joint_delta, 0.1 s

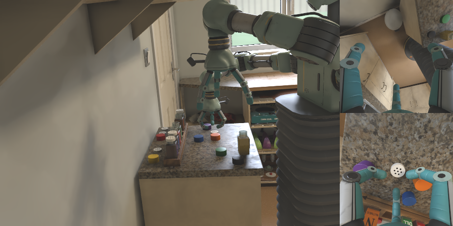R joints 83 64 -93 114 -128 100 120, 428 -342 32, 0 0 -100, 18 98 0, 46, tips 0 -31 132, 27 15 132, -27 16 133. L joints 121 40 -96 93 -111 128 -81, 482 223 317, 0 0 -100, 0 -100 0, 142, tips 0 82 147, 71 -41 147, -71 -41 147. Torso joints 368. Base. Camera 661 1161 568, -2 -96 -28, -99 5 -10

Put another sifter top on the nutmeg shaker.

R481505500509495484513501t500500500i500500500m500500500 L499500500500500499500500 B500500500
